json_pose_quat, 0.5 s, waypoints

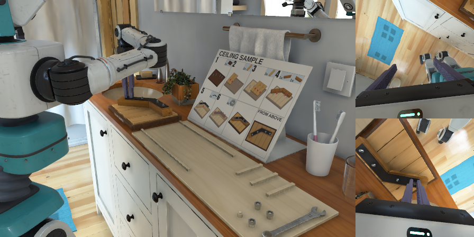R 535 -67 72, 0 0 -100, -22 98 0, 13. L 290 300 223, 0 0 -100, 0 -100 0, 128. Base. Camera -497 -796 439, 84 41 -36, 43 -90 -1
{"right": {"position": [0.535, -0.067, 0.072], "rotation": [0.002, 0.109, -0.994, 0.001], "gripper": 0.013}, "left": {"position": [0.290, 0.300, 0.223], "rotation": [0.002, 1.000, 0.002, 0.001], "gripper": 0.128}, "base": [0.000, 0.000, 0.000]}

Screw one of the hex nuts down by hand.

{"right": {"rotation": [0.000, -0.384, -0.923, -0.001], "gripper": 0.012}}
